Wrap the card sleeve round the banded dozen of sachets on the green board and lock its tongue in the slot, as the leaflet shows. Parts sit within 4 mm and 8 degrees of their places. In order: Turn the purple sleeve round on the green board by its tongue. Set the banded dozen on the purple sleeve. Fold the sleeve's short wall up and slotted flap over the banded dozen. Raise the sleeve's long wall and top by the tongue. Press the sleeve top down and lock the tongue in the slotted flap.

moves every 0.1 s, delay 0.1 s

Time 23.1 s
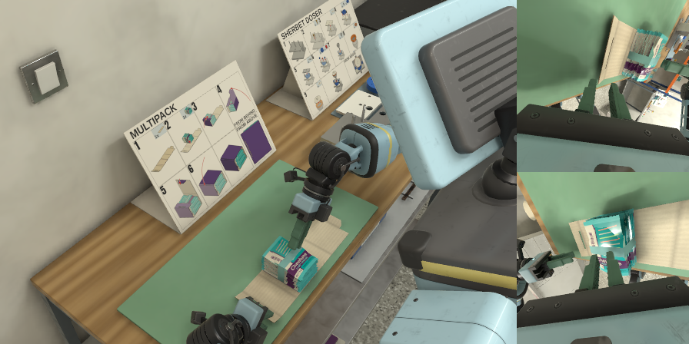C543 R523732436466582454550557565014e610695497 L509744397545567559541426553022e496687292

R499506500 L506505508e497502507
R500505500 L505501507
L504498506
L503492505502500498500
L503485504505500496500
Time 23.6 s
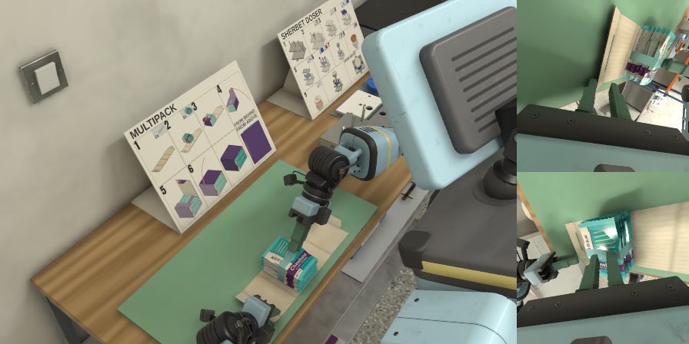C543 R523734436466582454550557565013e610695496 L511746401545567559541425553022e495688294

L504479506507500495500
L506475510509500494500
L510473515510500493500
L514473520509500493500
L518478524509501493500
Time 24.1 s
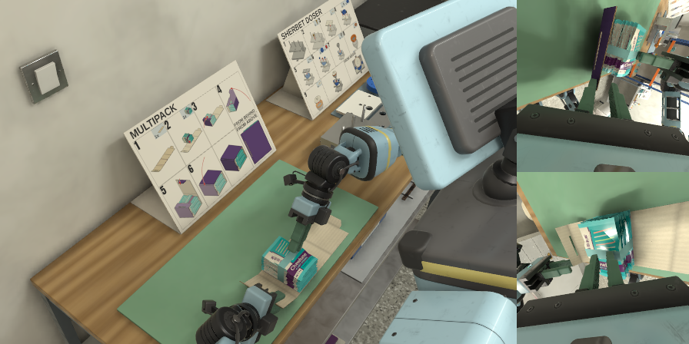C543 R523734436466582454550557565013e610695496 L516733406552552568532414541022e495689294

L520484527508500494500
L522491529505500496500
L522496530503500498500
L517501524
L512503517
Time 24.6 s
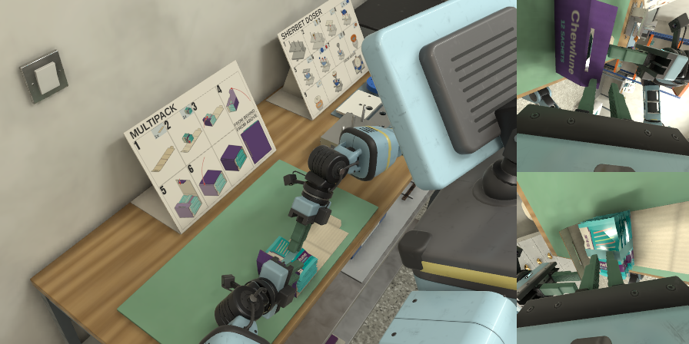C543 R523734436466582454550557565013e610695496 L527727421556541572525409532022e494695305

L507505511e497501511
L504506507
L501506503
L500506501
L497504497
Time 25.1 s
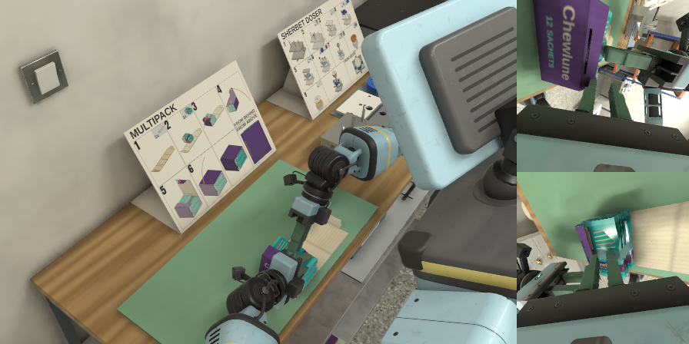C543 R523734436466582454550557565013e610695496 L530729425556541573526409532022e493696309

R500504500 L495501493
R500498499 L494501492
R497491496 L494502493
R487488483
R478491472
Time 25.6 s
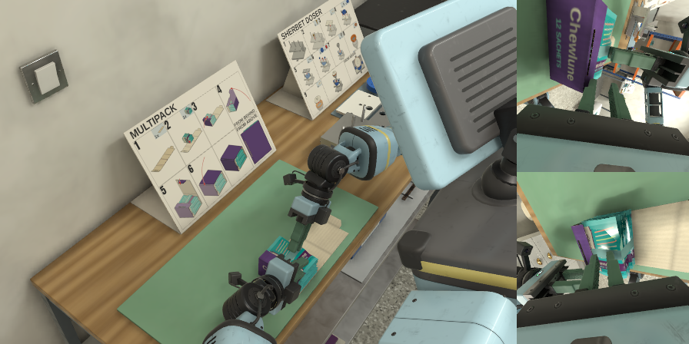C543 R522731435466582454550557565014e606694495 L527730422556540573525409531022e494696306

R479499472
R486504482
R493507491 L500500500
R497508497 L500500500500500500500
hold
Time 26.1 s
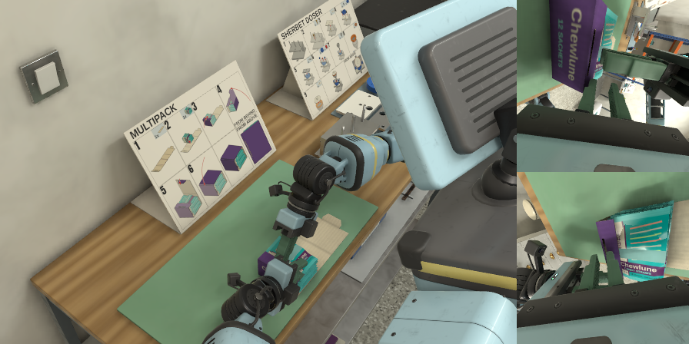C543 R514732424467582454550557565014e598695489 L527730422556540573525409531022e494696305

R500502499
hold
hold
hold
L499496499501500499500
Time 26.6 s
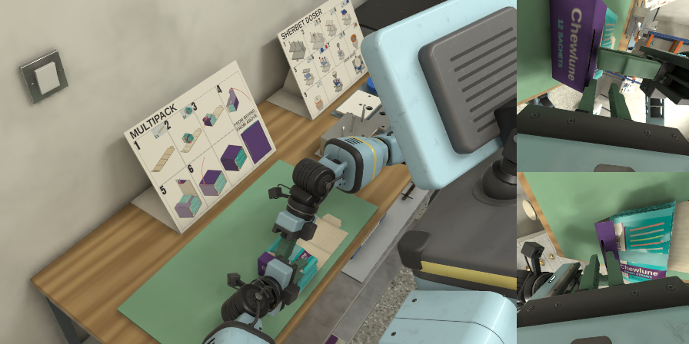C543 R514733424466582454550557565014e598696489 L527730422556540573525409531022e494696305

L496492496502500498500
L488494485504500497500
L482499476506500495500
L486508480507500494500
L494515491507500494500
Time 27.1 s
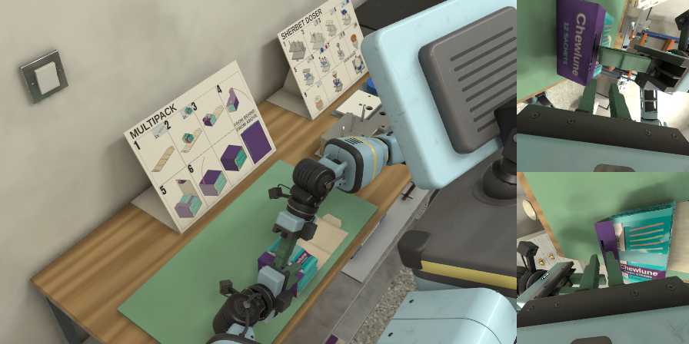C543 R514733424466582454550557565014e598696489 L522728415558532575520405525022e498698297

R500500500 L500517501506501496500
L503515505504500498500
L505511506503500498500
L505508506503500497500
L502507504
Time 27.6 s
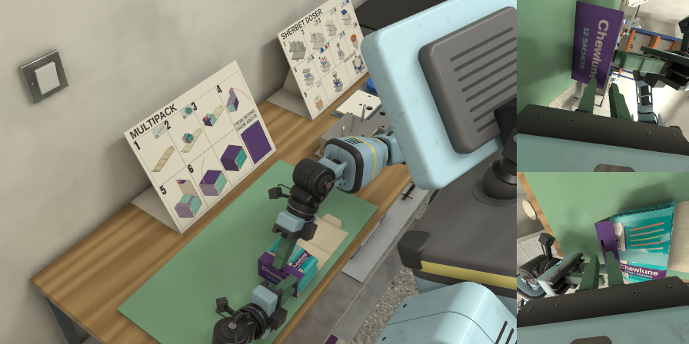C543 R514733424466582454550557565014e598696489 L523736416560521577514402517022e503706300

L501507502
L500506500
R499500500 L500505500
R499495500
R500490501
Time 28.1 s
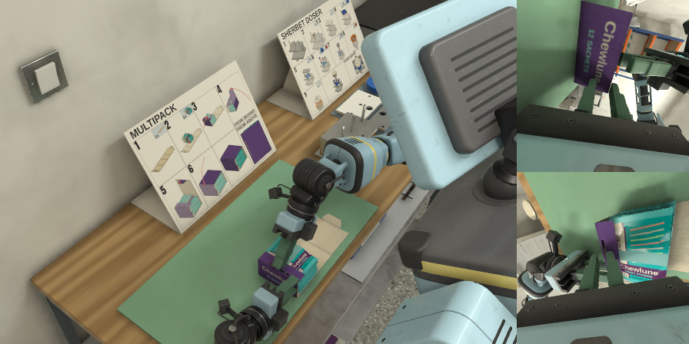C543 R514733424466582454550557565014e598696489 L523737417560519577512402515023e503708300

R505491506 L500504499
R510494514499500501500
R519495526498500502500e528496520
R528495537498500502500
R533497544497500502500
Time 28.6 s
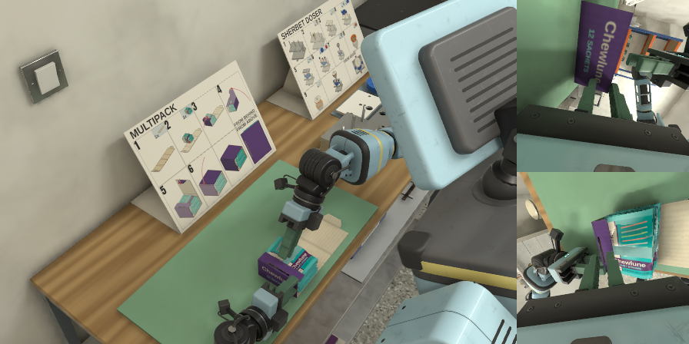C543 R520729432465581453549559564014e609693497 L523737416560519578512402515023e504708300

R534500546496500502514
R535503547496500503500
R535506546495500504517
R535509546495500504500
R534512546495500503507
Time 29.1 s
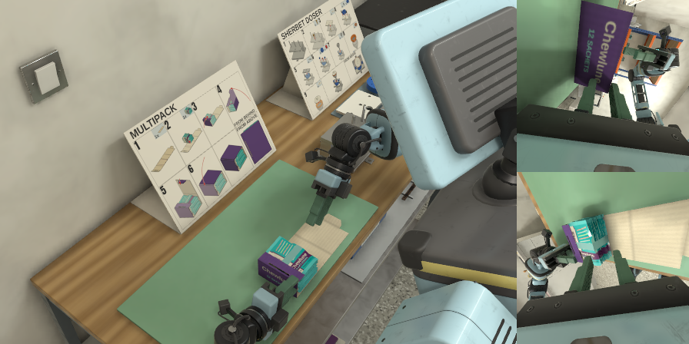C543 R537729454460576448546565560038e633693504 L523737417560519578512402515023e504708300

R531518541495500503500
R526522536495500503500
R519520526496499503500
R511515515
R504509506499500501500
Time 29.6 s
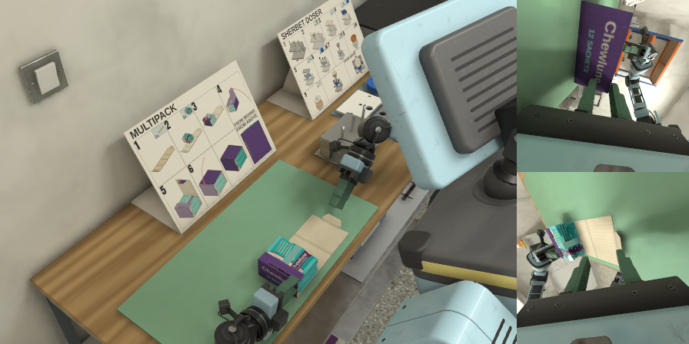C543 R553739475456568441541574554045e654693504 L523737417560519578512402515023e504708300

R501503502
hold
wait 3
R499500500
hold
hold
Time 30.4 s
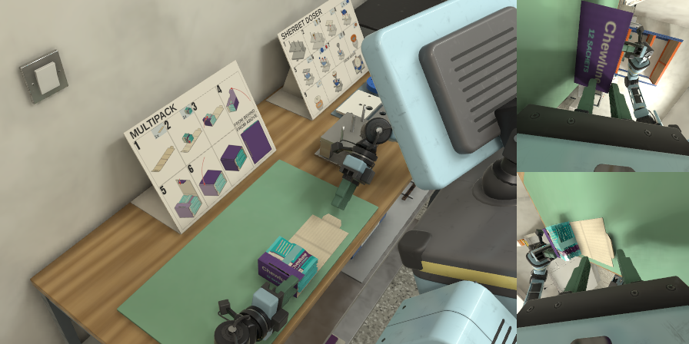C543 R554740476455567441541574553045e655693504 L523737417560519578512402515023e504708300

hold
R496508496 L500507500
R493514492499499499500 L500508500
R492512490 L500509499
R493505492
R494501493
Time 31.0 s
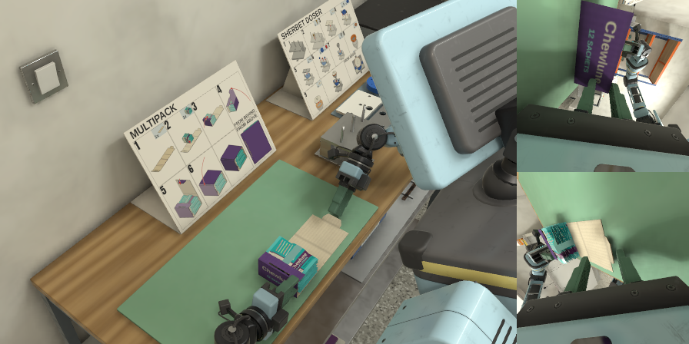C543 R552744473457567440541574553045e652696503 L523738417560518578512402514024e504708300

R495499495
R497493497500500501500
R498485498498500501500e501493503
R497474497496500502500
R495466494495500504500
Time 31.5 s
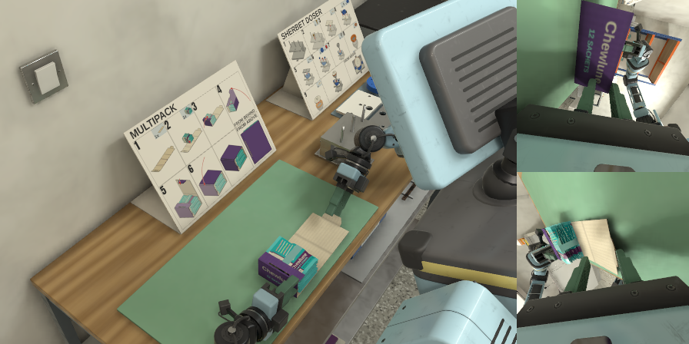C543 R549740470456565439540576552045e651694504 L523738417560518578512402513024e504709301

R492461489494500505500
R489460486493500505500
R484460481492500506500
R480461475490500507500
R478468471490500507500
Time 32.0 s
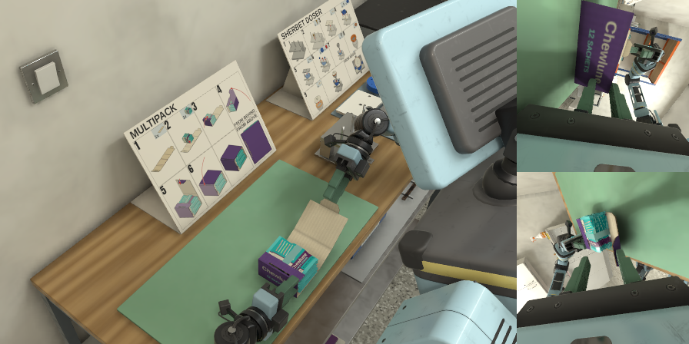C543 R544719463449553432532585542045e647693505 L523738417560518578512402513024e504709301

R476475469490500507500
R477487471491500506500
R479498473492500506500
R483506479494500505500
R488509485496500503500
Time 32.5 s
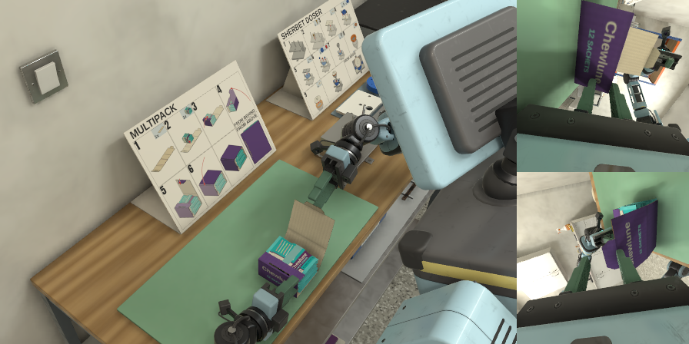C543 R533710448445536425522593528045e639699502 L523738417560518578512402513024e504709301

R494507492
R497503498499500501500
hold
hold
R499504499501501500500
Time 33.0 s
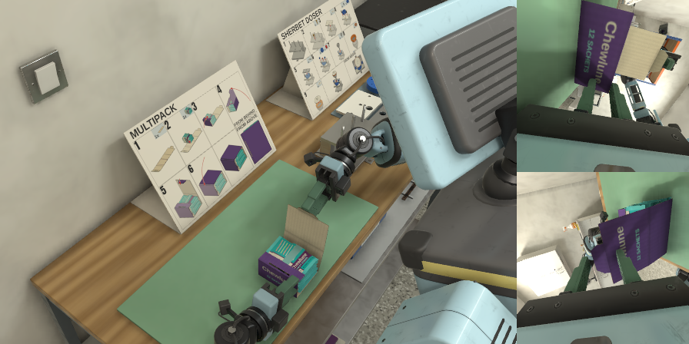C543 R530712444444531423519595524045e636703499 L523738417560518578512402513024e504709301

R498508497502501499500 L500509499
R497509497508500495500
R497507498514500490500
R498508499514500490500
R499509500510500492500
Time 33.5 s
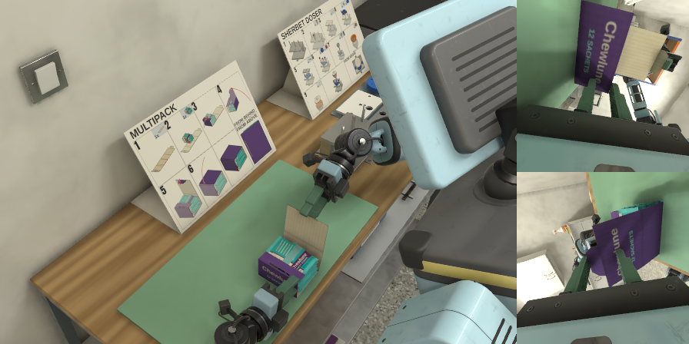C543 R529715443446544428526590535045e633699501 L523738417560518578512402513024e504709301

R500510501506500495500
R500509502504500497494e497494502
R500508502503500498500
R501507503503500498490
R501505503505500496500
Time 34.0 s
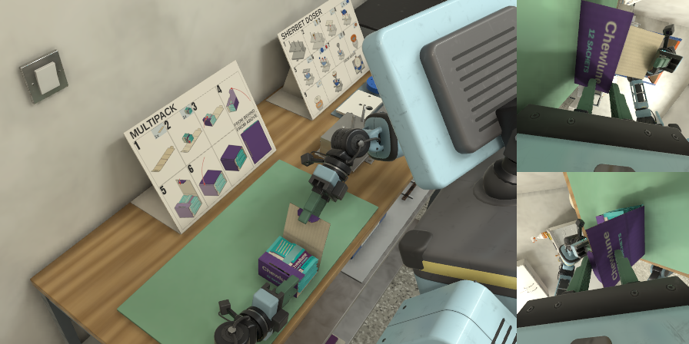C543 R529720443450556434534583545039e630694503 L523738417560518578512402513024e504709301

R502502503508500494493
R502501503511500492500
R502500504514500490492
R502500504516500488500
R502501504518500486491
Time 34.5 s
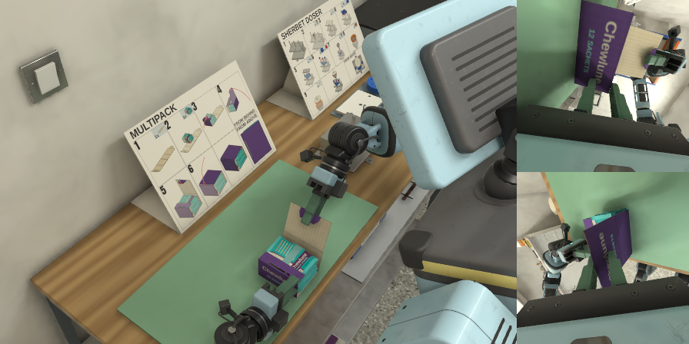C543 R531721445459573445543569558018e624688504 L523738417560518578512402513024e504709301

R503502505519500485500
R502501504518500486500
R501500503512500492495
R500500502505500497493
hold
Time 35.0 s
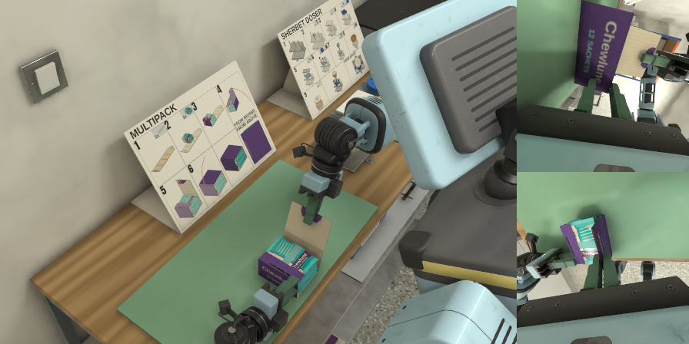C543 R532722447478593471556536575004e610678503 L523738417560517578512402513024e504709301

R499500500499500500540
R498498499499500501540
R497496497499500501540
R494490492496500503526
R489486487493500505500
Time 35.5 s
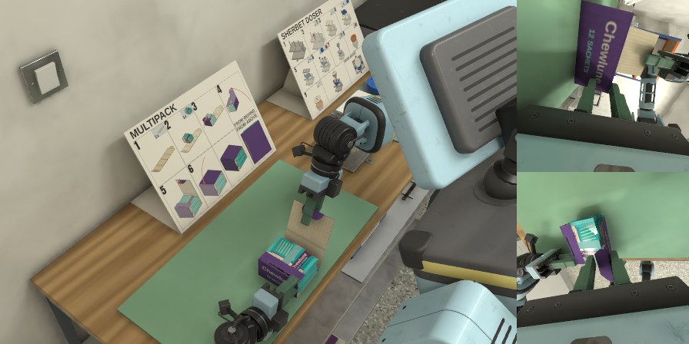C543 R532721447478593471556536575033e609678502 L523738417560518578512402513024e504709301

R482485478492500506500
R477487470492500506500e482502491
R476494469493500505500e481504489
R480503475494500505500e486509490
R483511480493500505500
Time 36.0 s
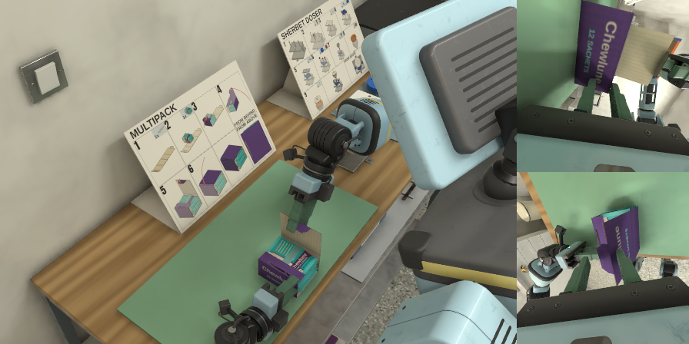C543 R522714435470586459552551569045e603679499 L523738417560518578512402513024e504709301

R486517484493500505500
R490518487493500505500
R493518491494500505500
R495515496495500504500 L499507499
R497511498496500503500 L499505499
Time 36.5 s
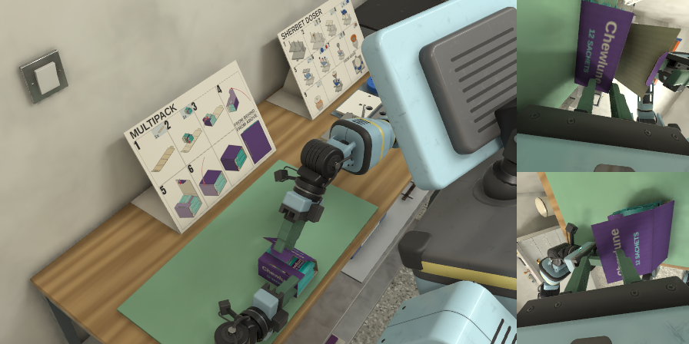C543 R516723426462577449546564562045e602690495 L523738417560518578512402513024e504709301

R499506500 L500504499
R500503500 L500505499
hold
hold
hold
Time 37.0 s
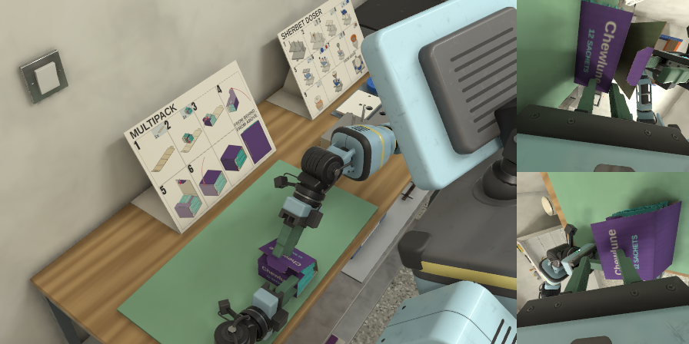C543 R515725425460575447545567560045e603691495 L523738417560519578512402514024e504708300

hold
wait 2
L501505500496500503500
L501505501494500505500
R500501500499500500500 L502505502492500506500
L502505502491500506500
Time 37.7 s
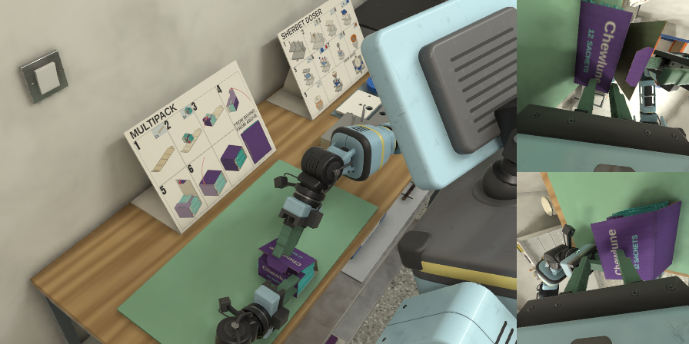C543 R515725425460574446545567560045e603692495 L524737417559526576517403520023e501705301

L502505502490500507500
L502505503489500507500
L503505503489500507500
R500500501 L502505502491500506500
L501505500494500504500
